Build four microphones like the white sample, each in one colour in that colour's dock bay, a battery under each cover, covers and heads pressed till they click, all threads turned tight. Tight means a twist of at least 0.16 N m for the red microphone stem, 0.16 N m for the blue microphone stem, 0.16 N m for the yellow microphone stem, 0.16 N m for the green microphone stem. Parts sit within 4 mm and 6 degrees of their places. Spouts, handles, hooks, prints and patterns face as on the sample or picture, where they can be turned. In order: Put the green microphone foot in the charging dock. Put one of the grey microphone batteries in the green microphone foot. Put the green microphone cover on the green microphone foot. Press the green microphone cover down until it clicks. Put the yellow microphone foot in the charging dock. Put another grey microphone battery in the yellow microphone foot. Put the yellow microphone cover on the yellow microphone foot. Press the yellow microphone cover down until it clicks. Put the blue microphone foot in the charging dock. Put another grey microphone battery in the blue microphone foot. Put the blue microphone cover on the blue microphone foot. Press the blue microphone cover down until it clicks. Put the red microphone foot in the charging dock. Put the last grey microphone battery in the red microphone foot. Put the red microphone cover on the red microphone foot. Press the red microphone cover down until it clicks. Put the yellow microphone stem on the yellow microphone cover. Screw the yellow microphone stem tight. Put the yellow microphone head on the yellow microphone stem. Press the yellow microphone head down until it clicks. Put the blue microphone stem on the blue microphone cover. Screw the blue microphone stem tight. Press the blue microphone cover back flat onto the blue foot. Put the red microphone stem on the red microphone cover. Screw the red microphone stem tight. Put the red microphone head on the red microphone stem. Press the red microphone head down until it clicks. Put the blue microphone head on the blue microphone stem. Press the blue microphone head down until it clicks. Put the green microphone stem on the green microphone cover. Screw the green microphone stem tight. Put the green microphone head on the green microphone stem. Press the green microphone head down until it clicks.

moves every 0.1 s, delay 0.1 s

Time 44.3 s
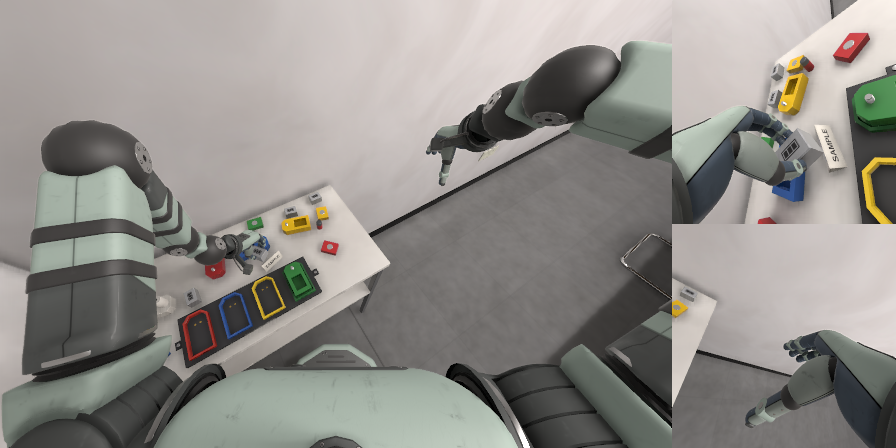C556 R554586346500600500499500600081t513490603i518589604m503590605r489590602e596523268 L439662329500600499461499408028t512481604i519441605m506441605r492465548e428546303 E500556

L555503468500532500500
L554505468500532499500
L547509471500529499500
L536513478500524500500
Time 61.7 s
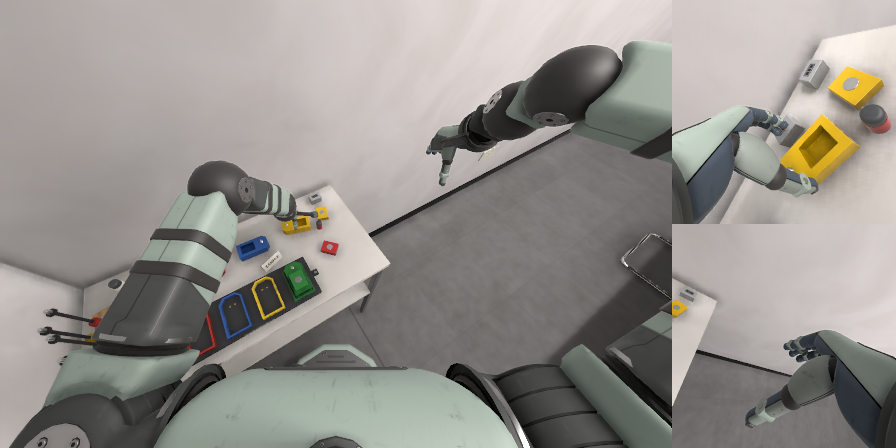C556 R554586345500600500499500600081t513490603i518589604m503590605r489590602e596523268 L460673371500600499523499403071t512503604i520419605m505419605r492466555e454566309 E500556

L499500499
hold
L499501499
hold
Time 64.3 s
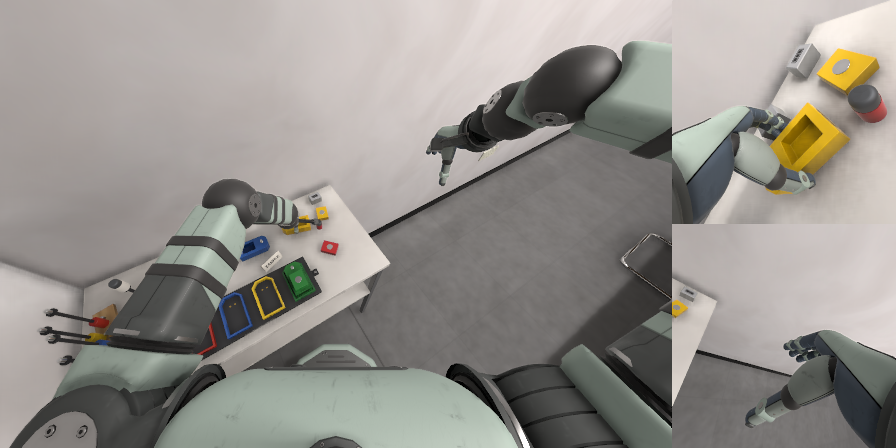C556 R554586346500600500499500600081t513490603i518589604m503590605r489590602e596523268 L459683371500600499524500403060t512497604i520425605m505425605r492466555e454576309 E500556

Lt500494500m500505500
Lt500499500i500501500m500505500
Lt500499500i500501500m501500500
Lt501486500i500507500m500505500r500500499
Lt502474497i499513499m500510498r500500497
Lt502465493i499517498m500515497
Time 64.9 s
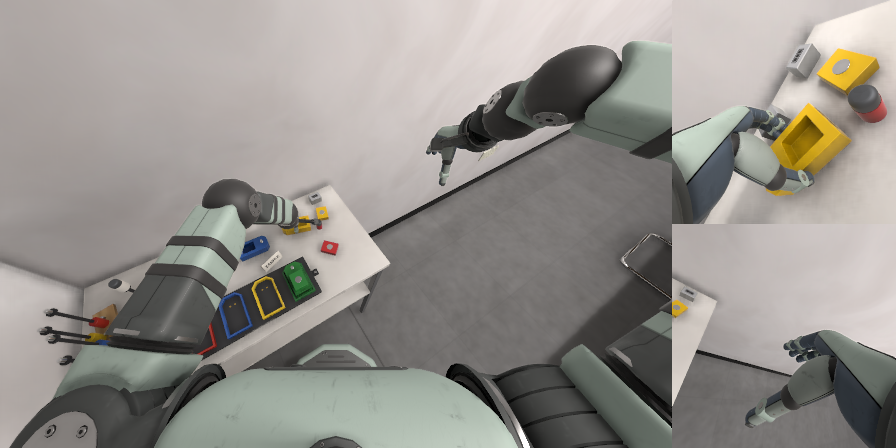C556 R554586346500600500499500600081t513490603i518589604m503590605r489590602e596523268 L459683371500600499524500403054t512495604i520429605m505429605r492466555e454576309 E500556

Lt502467493
L500494498500501500500t502467493i499518498m500516497r500500498
L500485497500504500500r500500498
L505473493500513500500t503467493r500500498
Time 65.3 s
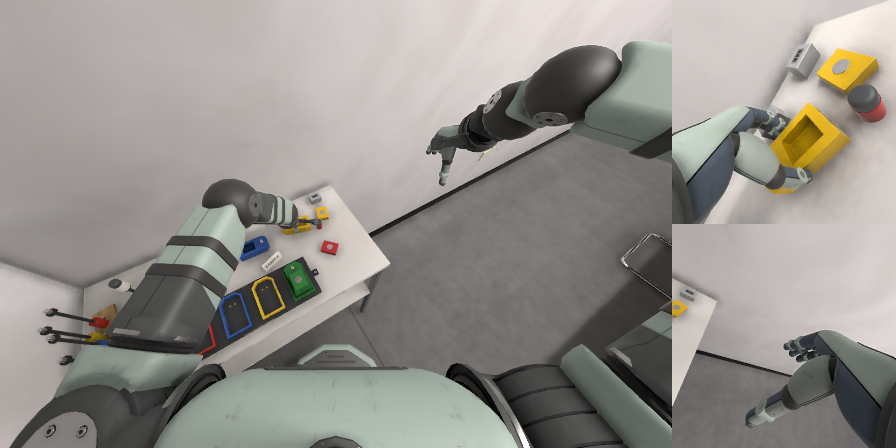C556 R554586346500600500499500600081t513490603i518589604m503590605r489590602e596523268 L460682371500600499523499403051t512493605i520429605m506429605r492466552e454575309 E500556

L512464483500525500500
L520461473500534500500m499516496r500500498
L525464466500538500500
L529468462500540500500
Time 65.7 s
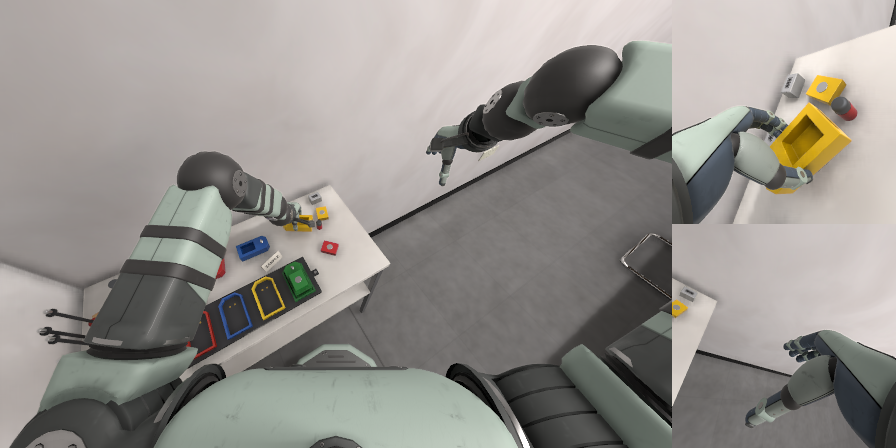C557 R554586345500600500499500600081t513490603i518589604m503590605r489590602e596523268 L464670365499600499492499400051t512493605i521430605m506429605r492466550e453559308 E500556

L531472461500540499500r500499498
L528480465500536499500
L522492472500529500500
L514499481500520500500
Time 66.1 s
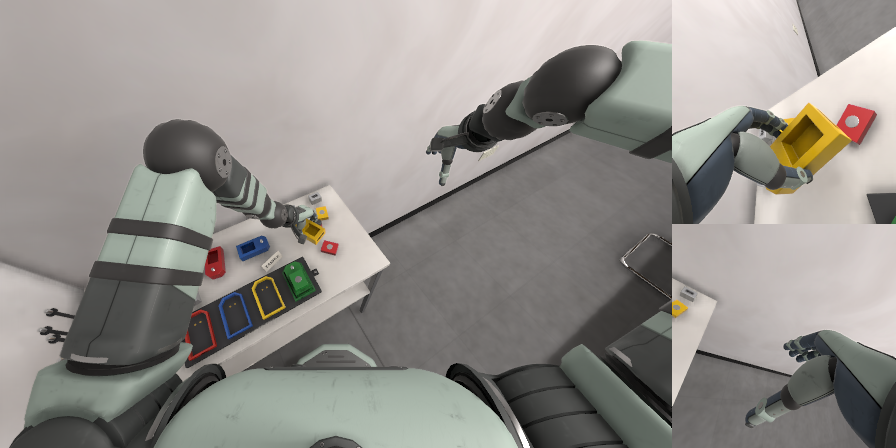C556 R554586346500600500499500600081t513490603i518589604m503590605r489590602e596523268 L476659350500600500442500419051t512493605i520430605m506429605r492465548e453547305 E500556

L506501491t504467492r500499499
hold
hold
hold
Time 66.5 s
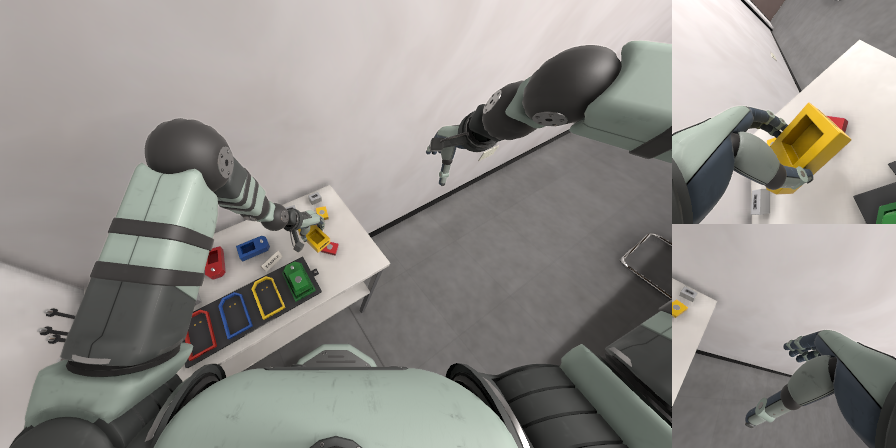C556 R554586346500600500499500600081t513490603i518589604m503590605r489590602e596523268 L480659346500600500429500430051t513493605i520430605m506429605r492464547e454547305 E500556

B500500503
B500498510
B501496522
B502494534
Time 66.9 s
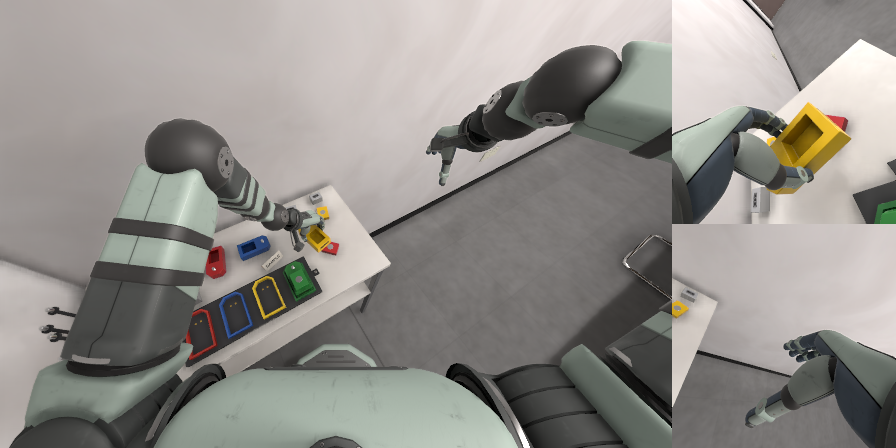C556 R554586346500600500499500600081t513490603i518589604m503590605r489590602e596523268 L480659346500600500429500430051t514493604i520429605m506429605r492464547e454547305 E500556

B502492545
L499499499 B502490555
B503488564
B504487571
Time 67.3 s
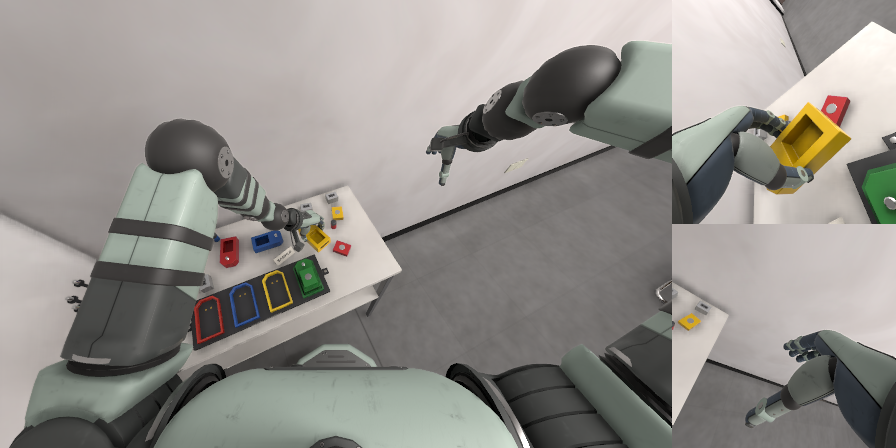C557 R554586346500600500499500600081t513490603i518589604m503590605r489590602e596523268 L480659346500600500429500430051t514493604i520429605m505429605r492464547e454547305 E500556

B504487576
B504486580
B504486582
B504486582
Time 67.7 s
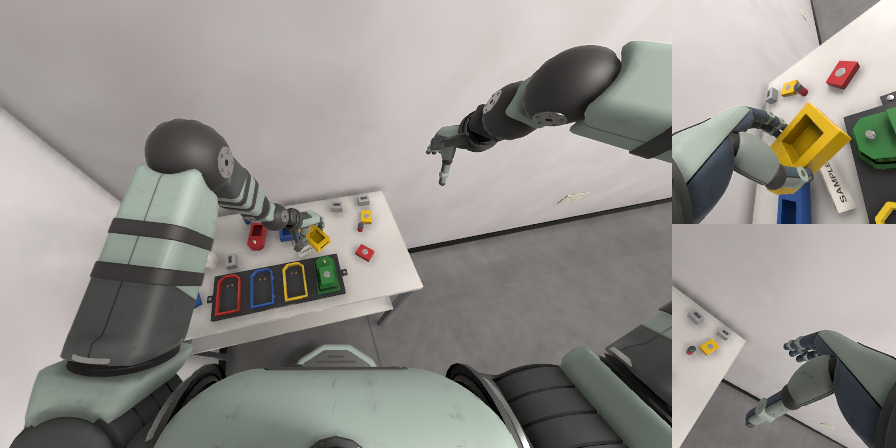C556 R554586346500600500499500600081t513490603i518589604m503590605r489590602e596523268 L480659346500600500429500430051t514493604i520429605m505429605r492464547e454547305 E500556

B504486579
B504486576
B504487571
B503489564
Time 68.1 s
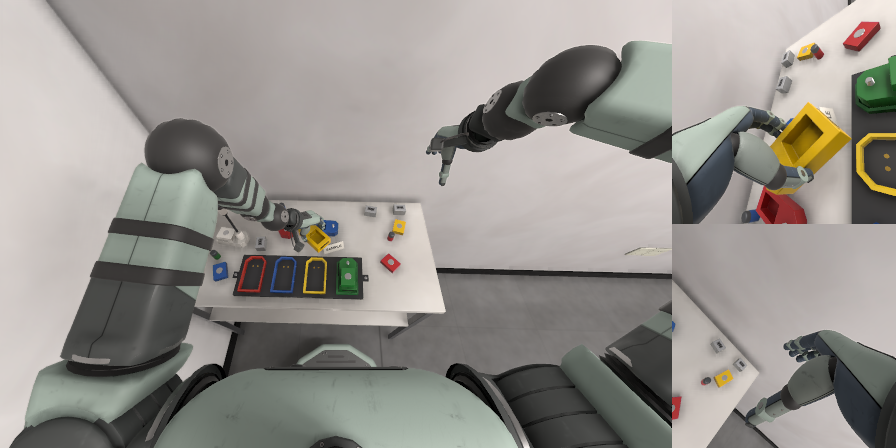C556 R554586346500600500499500600081t513490603i518589604m503590605r489590602e596523268 L480659346500600500429500430051t514493604i520429605m505429605r492464547e454547305 E500556

B503491555
Lt501467492 B502492545
B502494534
B501496522
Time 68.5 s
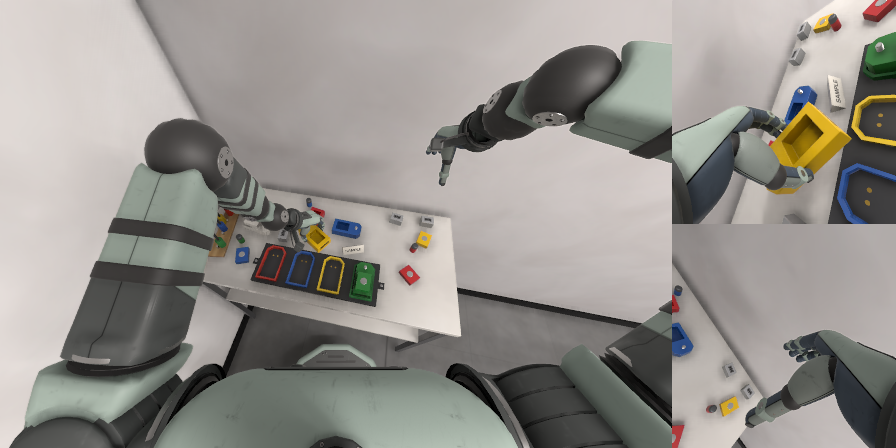C556 R554586346500600500499500600081t513490603i518589604m503590605r489590602e596523268 L480659345500600500429500430051t513493604i520429605m505429605r492464547e454547305 E500556

B500498511
hold
hold
hold
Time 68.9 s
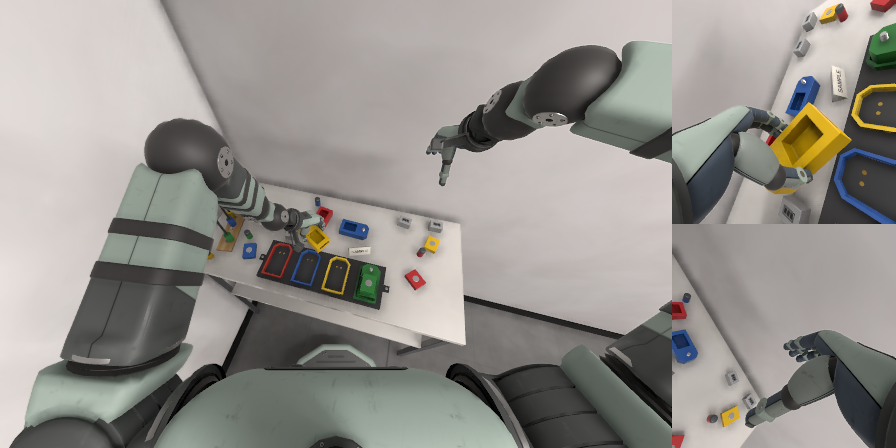C557 R554586345500600500499500600081t513490603i518589604m503590605r489590602e596523268 L480659345500600500429500430051t512493604i520430605m505429605r492464547e454547305 E500556

hold
hold
L505502492500508500500
L512505483500517500500t503467493
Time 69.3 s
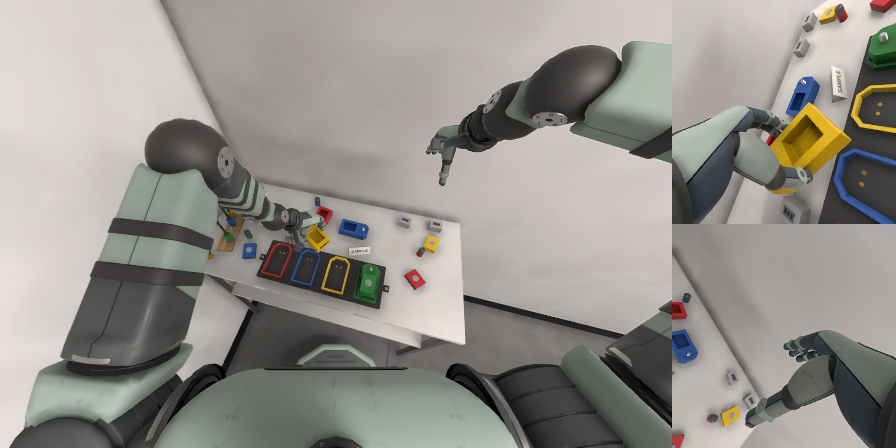C556 R554586346500600500499500600081t513490603i518589604m503590605r489590602e596523268 L480659346500600500429500430051t512493604i520430605m505429605r492464547e454547305 E500556

L518508474500525500500
L522510470500531500500
L525512467500535500500
L526514466500537499500e509520504
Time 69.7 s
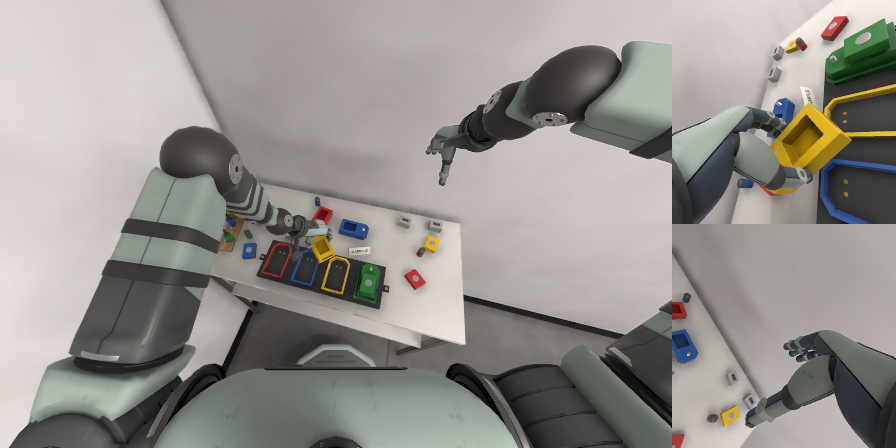C556 R554586346500600500499500600081t513490603i518589604m503590605r489590602e596523268 L487662337500600500410500456051t512493604i520430605m505429605r492464547e456551306 E500556

L525516466499536499500e506521504
L522518470499534500500e503522504
L516518477500529500500e505522503
L510516485500522500500e506521502
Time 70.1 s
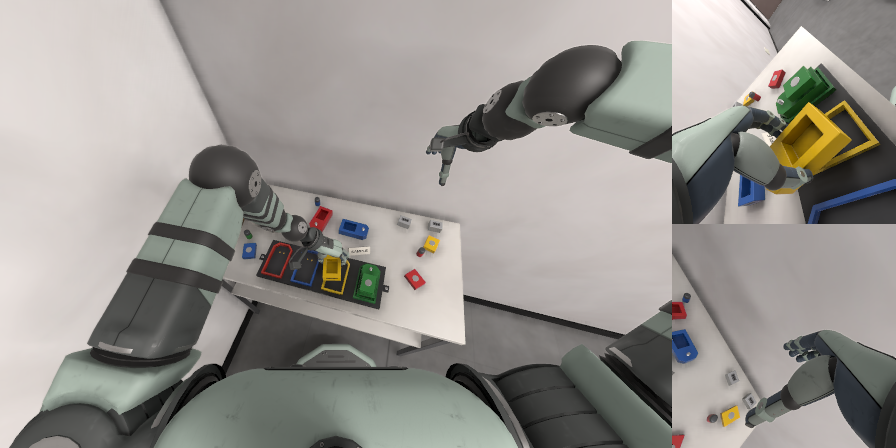C556 R554586346500600500499500600081t513490603i518589604m503590605r489590602e596523268 L497669324500600499400500506051t512493604i520430605m505429605r492464547e460559307 E500556

L504510492500512500500
L501503497
hold
hold
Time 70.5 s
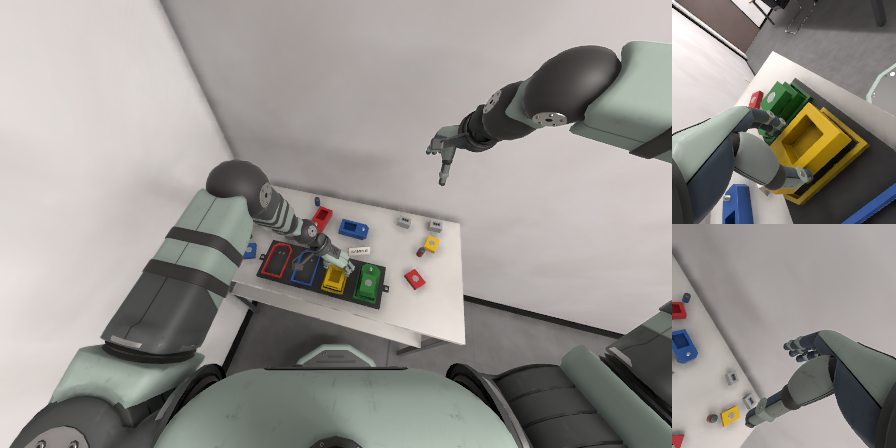C556 R554586346500600500499500600081t513490603i518589604m503590605r489590602e596523268 L500674320500600499404500527051t513493604i520430605m505429605r492464547e462565308 E500556

L498500499501499498500
L497503500502498497500
L497505500
L498506499
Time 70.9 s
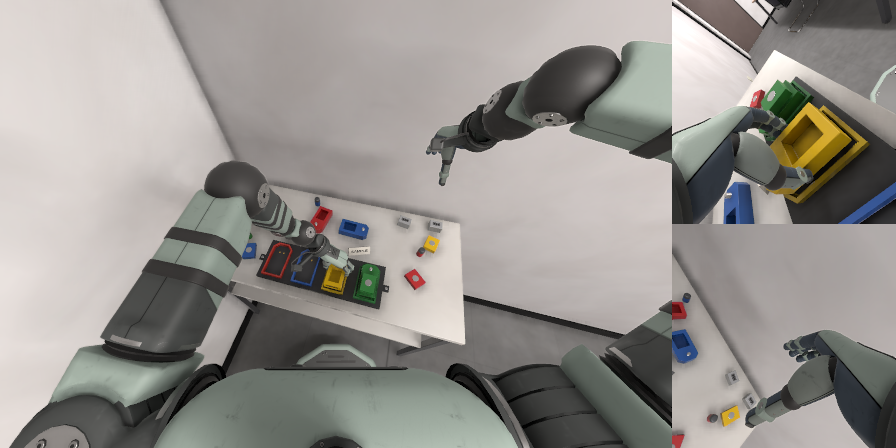C556 R554586346500600500499500600081t513490603i518589604m503590605r489590602e596523268 L500675320502600501403502525051t512493604i520430605m505429605r492464547e461565308 E500556

L499506499
L500507499t504467492i498518497
L500507499
L499506498
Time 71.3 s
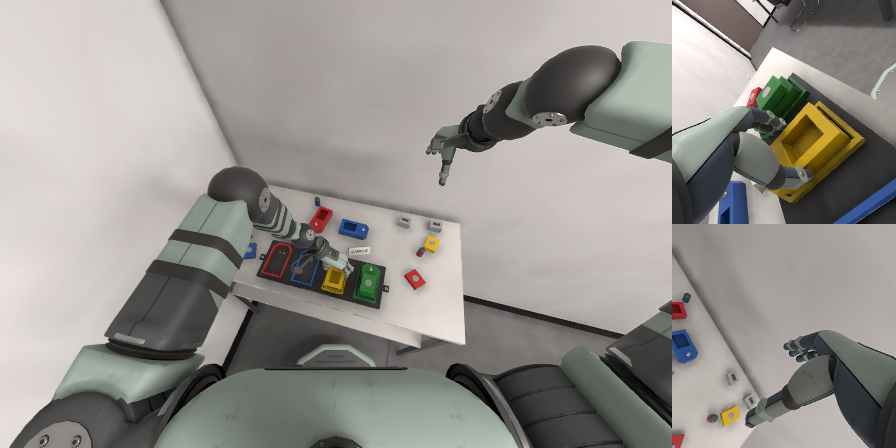C556 R554586346500600500499500600081t513490603i518589604m503590605r489590602e596523268 L500678320502600501403502525051t513493604i520430605m505429605r492464547e460568308 E500556

L499503499
hold
hold
hold
hold
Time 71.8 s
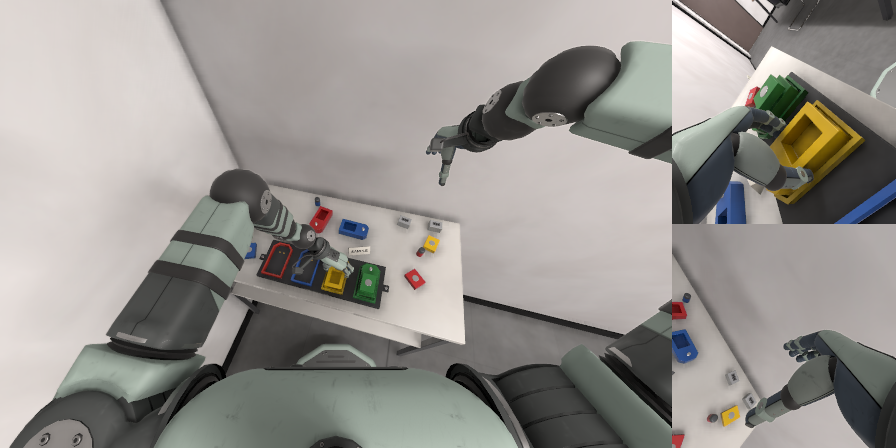C556 R554586346500600500499500600081t513490603i518589604m503590605r489590602e596523269 L500679321502600501403502525051t513493604i520430605m505430605r492464547e460570309 E500556

Ri501500500r500493501
Rm501500500r500468497
Ri502500500m502500500r501447476
Rr502453458
Rr502474460
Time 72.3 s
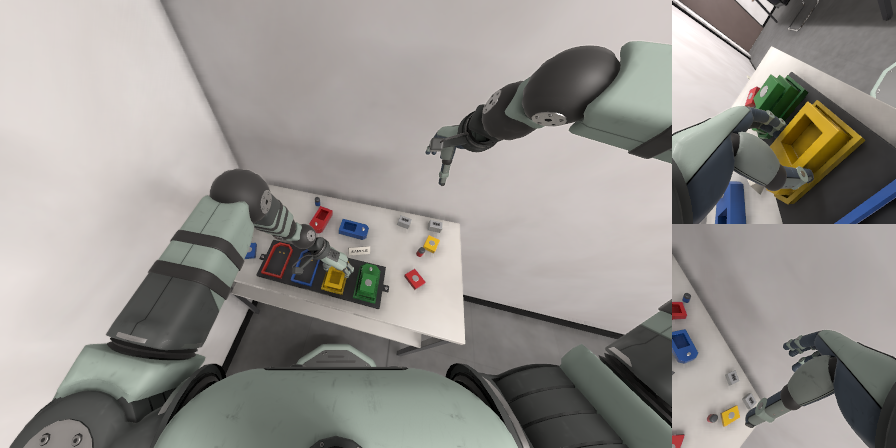C556 R554586346500600500499500600081t513490603i519589604m504590605r490559599e596523269 L500679321502600501403502525051t513493604i520430605m505430605r492464547e460570309 E500556

hold
hold
Rr500500495
R503506501500501500500t500503501i500494501m500497500r500501496 Lt501483499i499509500m500508499
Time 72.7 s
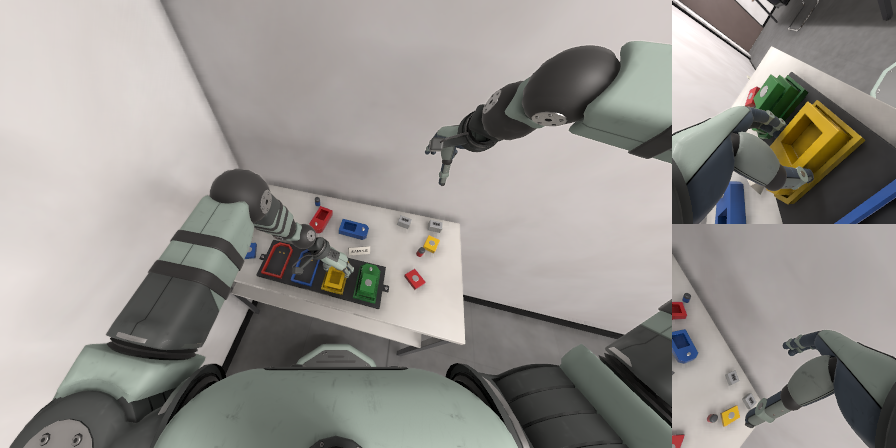C556 R554586346500600500499500600081t513489603i520589604m505590605r492533559e596523269 L500679321502600501403502525051t513493604i520430605m505430605r492464547e460570309 E500556

R509519505500502500500t500507501i500490501m500493500 L498501499t499500500i500501500m500501500
R517534510500503500500t500510501i500488501m500490500 L498500499t500501500i500499500m500499500
R524546514500504500500t500511500i500489500m500489500 L498499499
R527553516500505500500t500511500i500490500m500489500 L498493500500498499500t501500500i500499500m500499500
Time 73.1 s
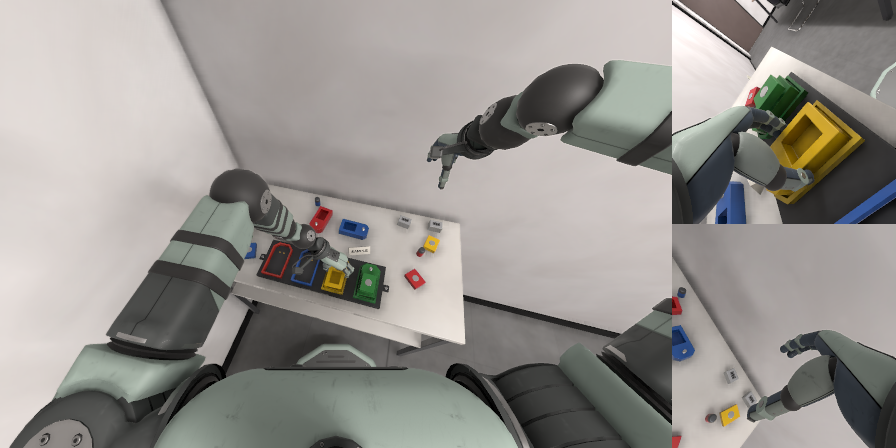C556 R558593348500600500502500600073t513496605i520579605m505583605r492534556e598526271 L500679321502600501403502525054t513495604i520429605m505428605r492464547e460570309 E500556

R528556516500505500500t500510500i500496500m500489500 L498483499500497499500i500499500m500499500
R529556516501506500500t500505500i500496500m500495500 L491470500500492500500t500504500i500495500m500495500
R529556515501506500500i501500500m501500500e507534519 L479459501500485500500t500507500i500492500m500492500r500501504
R529556515501505500500t500514499i500492499m500495499r500500499 L468453503500479500500r500501505
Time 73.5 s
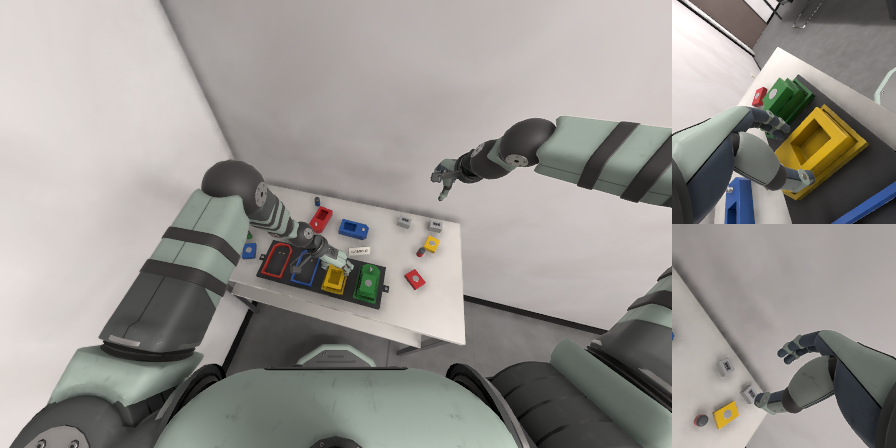C557 R569616355499600499509501600051t513507604i520571606m505571605r492534556e601537277 L498673320502600501402502520057t513496604i520427605m505426605r492464547e459563308 E500556

R528556516501505500500t500501500i500499500m500498500r499500500 L461452504500476500500t500503500i500497500m500497500r500500506
R528555516501505500500t500510499i499495499m500494499 L457453505499475501500r500501505
R528555516500505500500t500495500i500503500m500501500 L455455506499475501500t499499500i500501500m500501500r500501504
R528556516500505500500i500502500m500501500 L455455506499475500500
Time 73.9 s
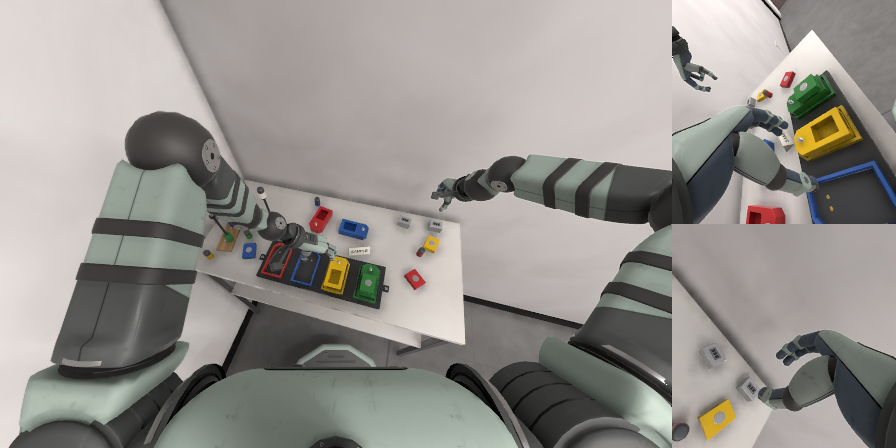C556 R582640362499600500517500599042t513513604i520567605m505568605r491534555e602551285 L484653323501600502401502487069t513502604i520420605m506420605r492465553e449542303 E500556

R526556515501505500500r501500500 L455456505500476500500
R522552512501505500500 L455455505500476500500
R515543508501504500500 L455455505499475501500
R508528505501503500500 L455455505499475501500
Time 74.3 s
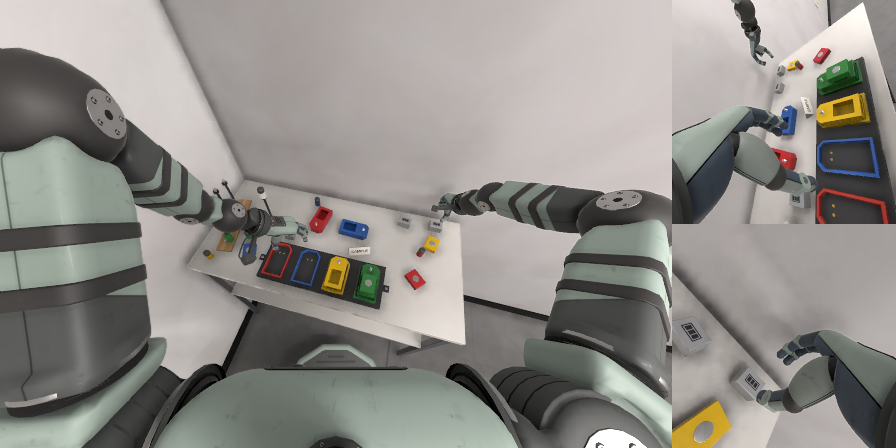C557 R593663369499600499524501597047t513510604i520569605m505569605r492534555e598567292 L466635325501600502412501453068t512501604i520421605m506421605r492466555e438525292 E500556

R502512502 L454456505499475500500
L454456505500476500500
L454457505500476500500
L457465505500478501500
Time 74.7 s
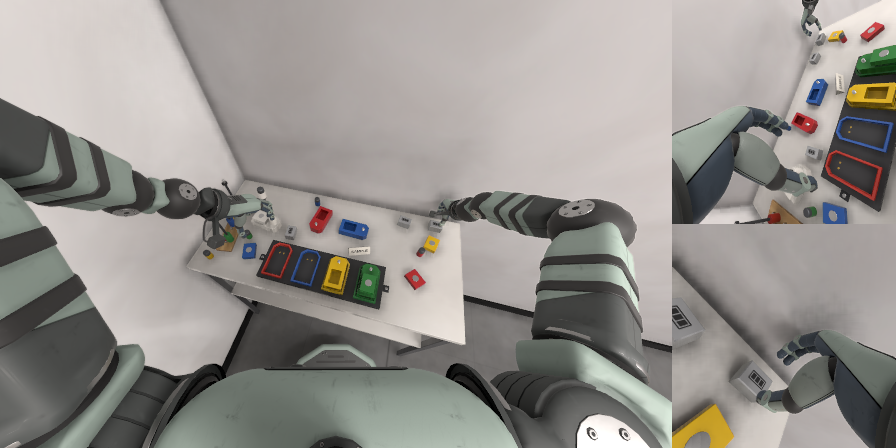C556 R595671370498600500526500596047t513509604i520569605m505569605r492534555e596573295 L447617328500600501434501425068t512501604i520421605m506421605r492466555e433511275 E500556

L463477505499481500500
R500500499 L475489504499487500500
L488496502
L496499500
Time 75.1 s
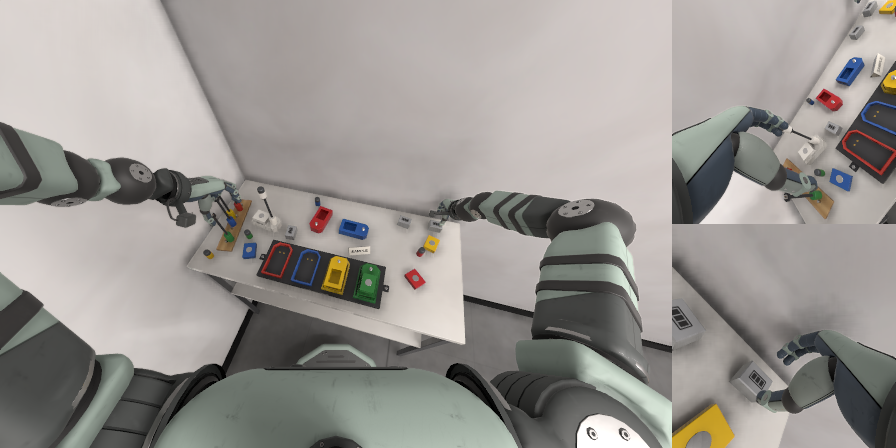C556 R595671371498600500526500596047t513509604i520569605m505569605r492534555e596573295 L433606331500600500456500410068t512501604i520421605m506421605r492466555e432506267 E500556

hold
hold
hold
hold
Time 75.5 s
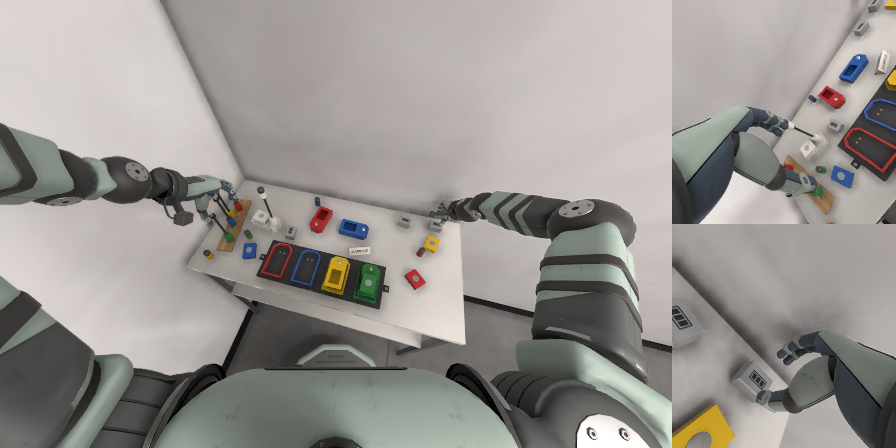C556 R595671370498600500526500596047t513509604i520569605m505569605r492534555e596573295 L432606331500600500457500410068t512501604i520421605m506421605r492466555e431506266 E500556

R499498498 L500500499
hold
L500500498
hold
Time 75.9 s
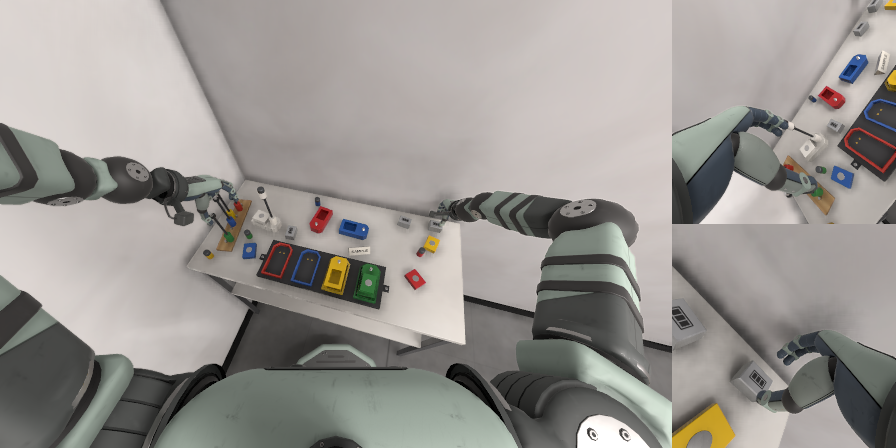C556 R595671370498600500526500596047t513509604i520569605m505569605r492534555e596573295 L432606331500600500457500410068t512501604i520421605m506421605r492466555e432506266 E500556

hold
R499509499
R499519499500501499500
R499525498
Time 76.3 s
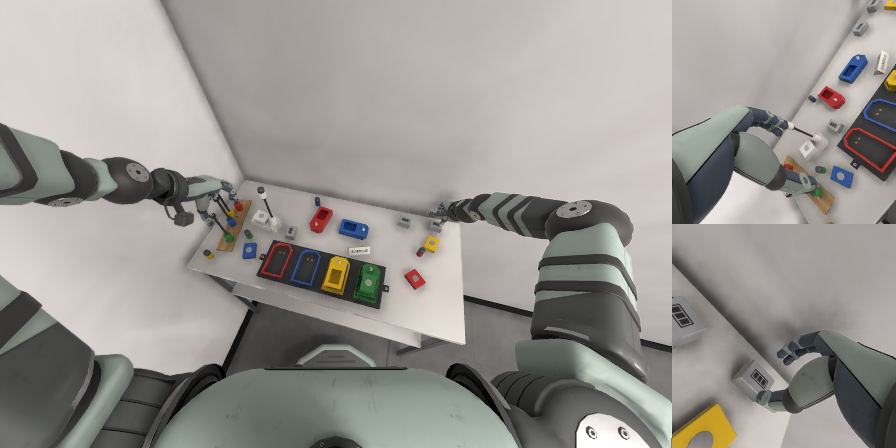C556 R595674370498600500527500596047t513509604i520569605m505569605r492534555e596574295 L432606331500600500457500410068t512501604i520421605m506421605r492466555e432506266 E500556

R499522499
R499514499
R500504499500500500500
hold
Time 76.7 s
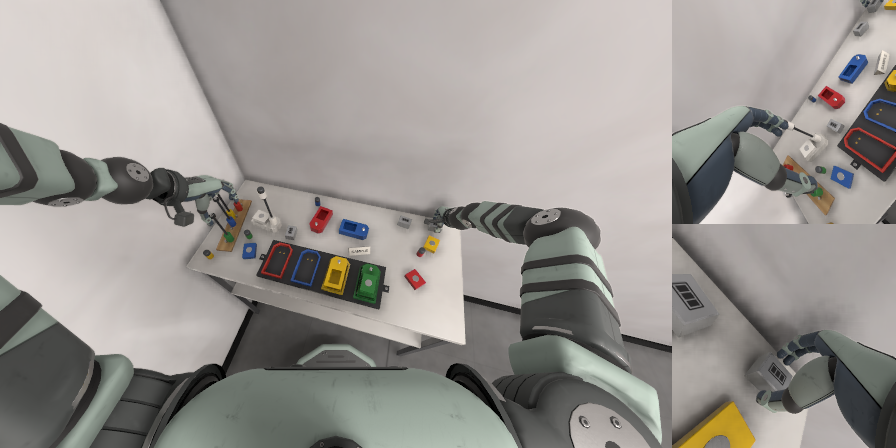C556 R595681370499600500527500596047t513509604i520569605m505569605r492534555e593581297 L432606330500600500457500410068t512501604i520421605m506421605r492466555e432506266 E500556

hold
Rt500503500i500498500m500499500
R499499499t500506500i500495500m500495500
hold
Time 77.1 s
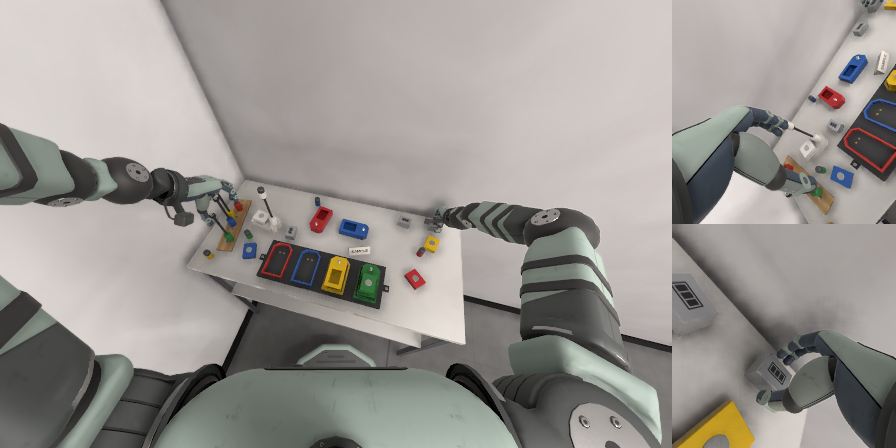C556 R595681370499600500527501596046t513510604i520568605m505569605r492534555e593581297 L432606331500600500457500410068t512501604i520421605m506421605r492466555e432506266 E500556

Rt500505500i500495500m500495500
Rt500504500i500495500m500495500
Ri500495500m500496500
Rt500503500i500495500m500496500
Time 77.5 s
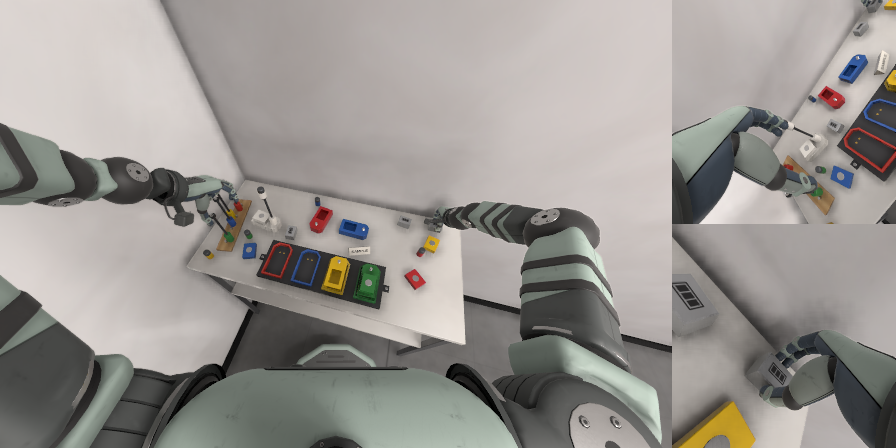C556 R595681370499600500527501596033t513516604i520562605m505562605r492534555e592581297 L432606330500600500457500410068t512501604i520421605m506421605r492466555e432506266 E500556

Rt500504500i500495500m500496500
Rt500499500i500501500m500496500
Rt500504499i500498499m500499499
Rt501515497i499493498m500495498r500500498
Rt502525493i499488497m499491496
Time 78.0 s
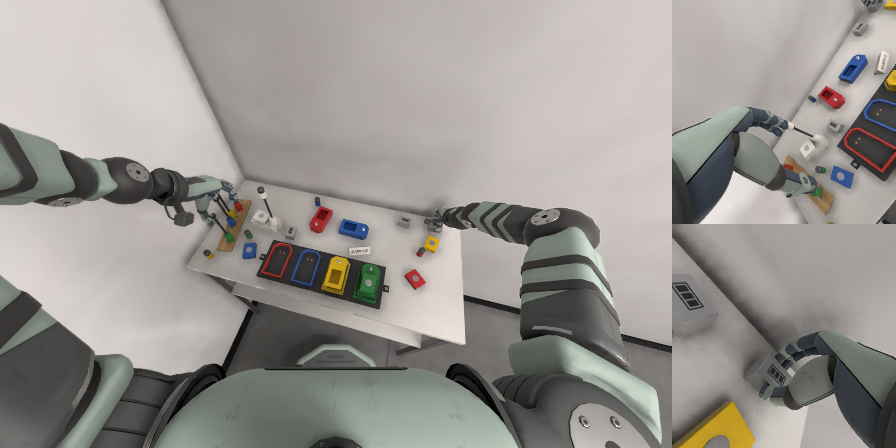C556 R595681370499600500527501596031t513516605i520560605m505559605r492534555e592581297 L432606330500600500457500410068t512501604i520421605m506421605r492466555e432506266 E500556

R500497499t502526492i499488497m499489496r500500497e501502499
R499488499500498500500i499487497m499488496e505494497
R498478497500496500500r500500498
R490465493500489500500r500500498
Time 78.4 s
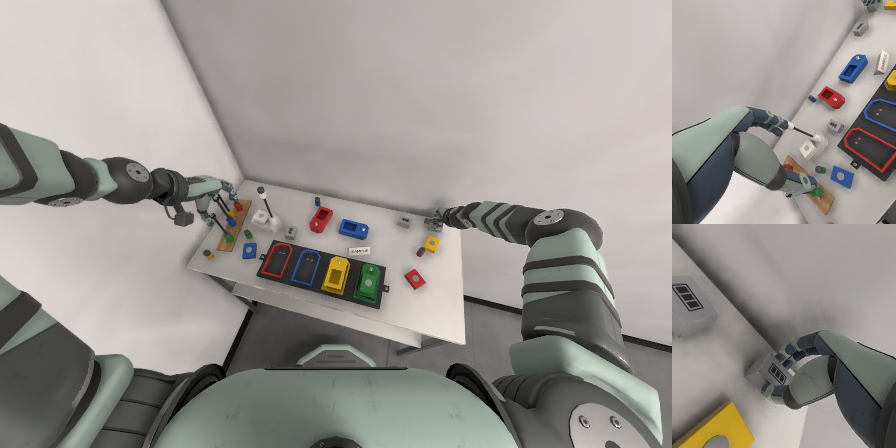C556 R595680370499600500526501596028t513519604i520559605m505560605r492534553e594580296 L432606330500600500457500410068t512501604i520421605m506421605r492466555e432506266 E500556

R479458488500483500500m500488496r500500498
R465461481500479500500
R454472474500477500500i498486496r500500498
R448484470500477500500e506482492
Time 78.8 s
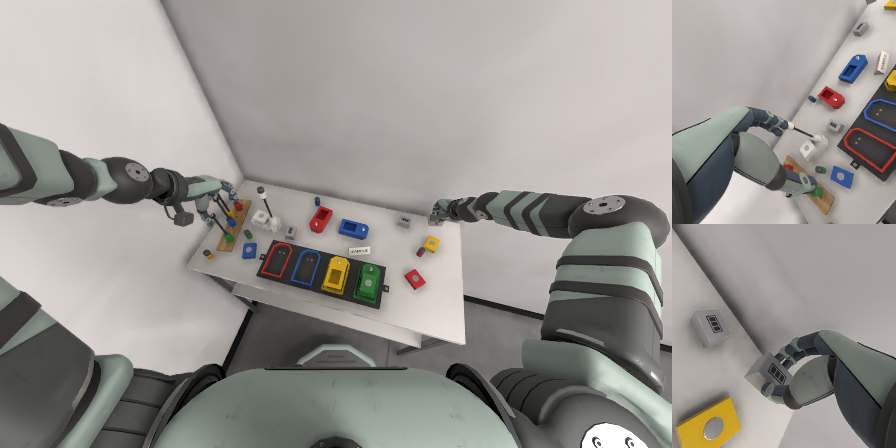C556 R587665366499600500506500600028t513519604i520559605m505559605r492534550e599566292 L432606330500600500457500410068t512501604i520421605m506421605r492466555e432506266 E500556

R446492470500477500500e502491497
R445497470500477500500r500501498
R444499470500477500500
R445499470500477500500
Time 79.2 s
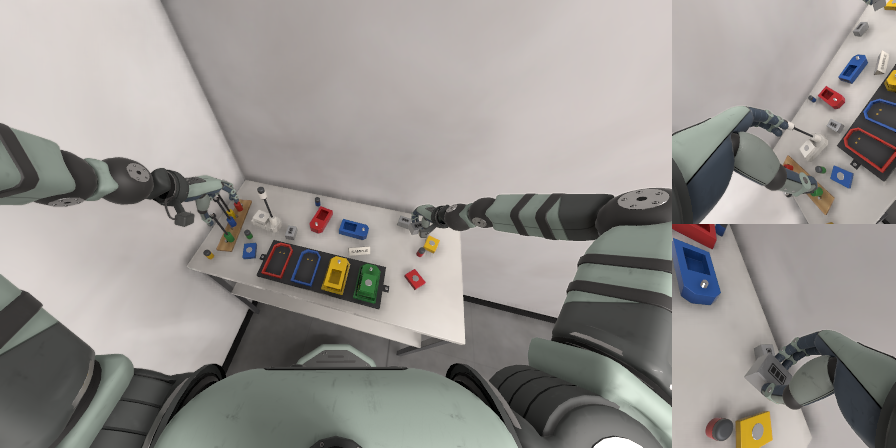C556 R565661354500600500473500596028t513519604i520559605m505559605r492534549e601561290 L432607331500600500457500410068t512501604i520421605m506421605r492466555e432506266 E500556

R445499469500477500500
R445499469500477501500r499501499e486501511
R445499469499477501500
R446499469499477500500
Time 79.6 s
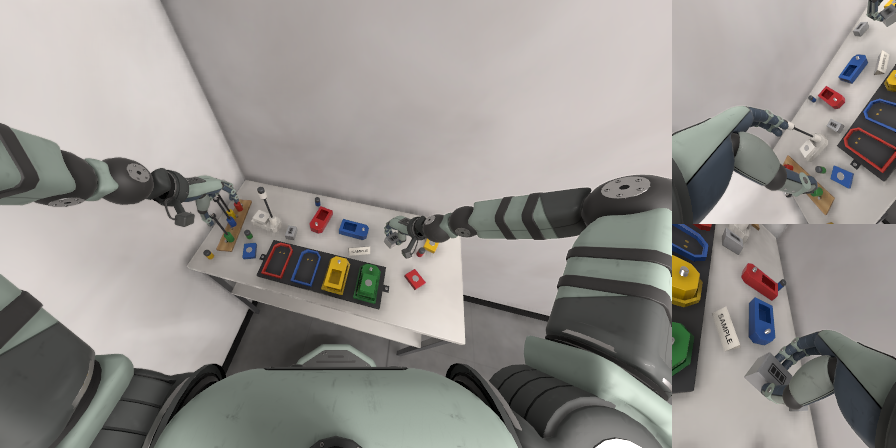C556 R543661341500600500443500582028t513519604i520559605m505559605r492535547e596559294 L432607331500600500457500410068t512501604i520421605m506421605r492466555e432506266 E500556

R445499469500477500500
R445500470500477500500
R445501470500477501500
R446504470500478501500e467509516
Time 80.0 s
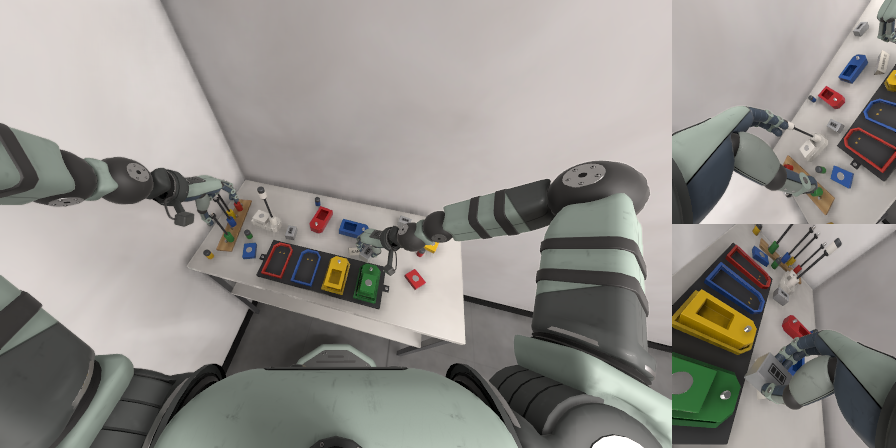C556 R520661329500600500419500559028t513519604i520559605m505559605r491536547e585559300 L432606331500600500457500410068t512501604i520421605m506421605r492466555e432506266 E500556

R450508471500479500500
R461514477500482500500
R474517484500486500500
R488512492500492501500
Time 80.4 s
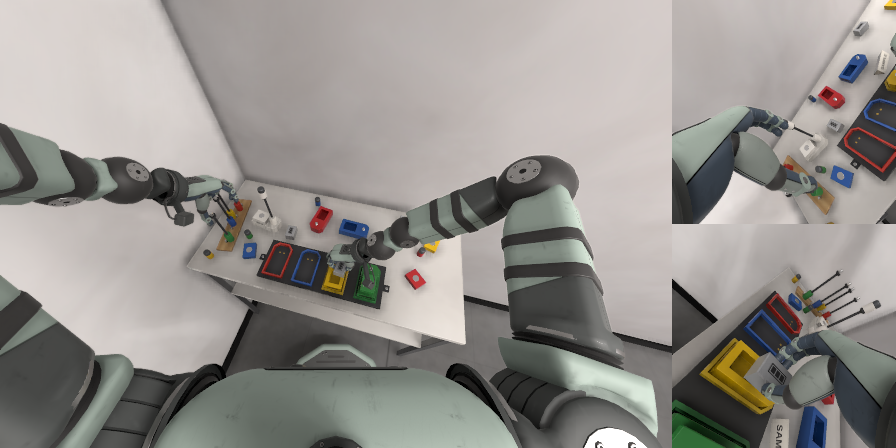C556 R500664317500600499405500532028t513519604i520559605m505559605r491536547e571563307 L432606331500600500457500410068t512501604i520421605m506421605r492466555e432506266 E500556

hold
R501500499
hold
hold
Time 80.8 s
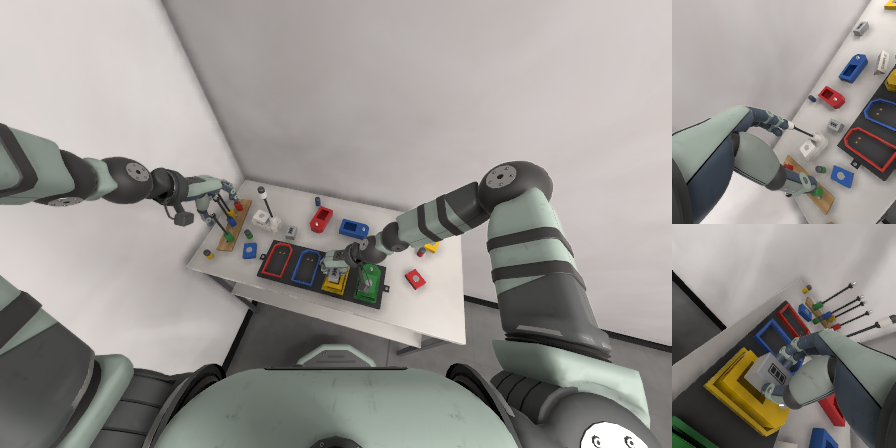C556 R497668315499600499403499525028t513519604i520559605m505559605r491536547e568566308 L432606331500600500457500410068t512501604i520421605m506421605r492466555e432506266 E500556

R502502500500501500500
R504505500499502499500
R504506499
R502506498
